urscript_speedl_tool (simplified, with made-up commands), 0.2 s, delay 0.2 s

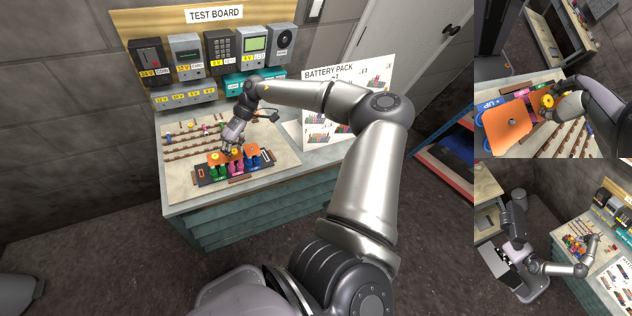R -9 437 374, 1 100 1, -73 2 -69, 28, tips 13 20 105, 20 60 106, 5 60 105, -9 34 51. Base. Head -25 52. Camera 1384, 0 79 61, 100 0 0

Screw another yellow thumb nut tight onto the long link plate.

speedl(in_tool([-0.002, 0.000, 0.002, -0.01, -0.01, -2.04]), a=5)
rq_move(165)
set_thumb([0.000, 0.000, 0.000])
set_index([0.000, 0.000, 0.000])
set_middle([0.000, 0.000, 0.000])
set_ring([0.000, 0.000, 0.000])
set_base([0.000, 0.000, 0.00])
set_head([0.00, 0.00])
